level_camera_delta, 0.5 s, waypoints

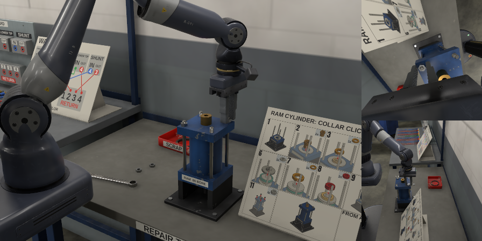R 120 419 1102, 0 100 0, -63 0 -78, 24. Base. Camera 665, -1 36 93, 100 2 0

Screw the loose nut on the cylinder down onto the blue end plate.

R499500500500479500488 B500500500
